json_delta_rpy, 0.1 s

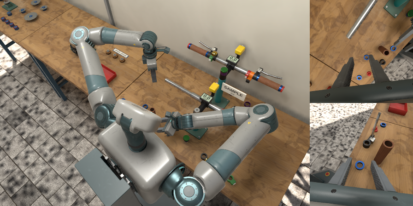R 283 195 76, -26 69 -67, 94 34 -1, 55. L 429 346 258, 0 0 -100, -61 -79 0, 44. Base. Camera -108 -372 1279, 33 47 -82, 73 -68 -9

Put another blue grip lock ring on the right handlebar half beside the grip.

{"right": {"position": {"x": -0.3, "y": 1.0, "z": -1.8}, "rotation": {"roll": -0.4, "pitch": -0.2, "yaw": 0.3}}}
